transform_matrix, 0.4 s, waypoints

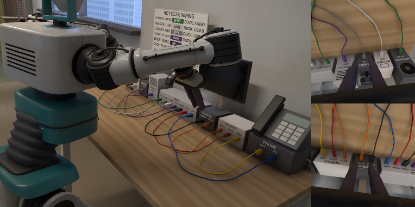R 508 -283 893, 51 -14 -85, 28 96 1, 30. L 620 228 908, 52 -15 -84, 28 96 0, 30. Base. Camera -467 -813 1284, 75 57 -34, 63 -78 6
right matrix: -0.812 0.279 0.512 0.508 0.239 0.960 -0.144 -0.283 -0.532 0.006 -0.847 0.893; gripper: 0.030
left matrix: -0.805 0.280 0.523 0.620 0.235 0.960 -0.153 0.228 -0.545 0.000 -0.838 0.908; gripper: 0.030
base: 0.000 0.000 0.000

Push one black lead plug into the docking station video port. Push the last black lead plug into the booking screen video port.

right matrix: -0.809 0.286 0.514 0.453 0.239 0.958 -0.157 -0.323 -0.537 -0.004 -0.843 0.924
left matrix: -0.805 0.279 0.523 0.620 0.235 0.960 -0.151 0.228 -0.545 0.001 -0.839 0.907
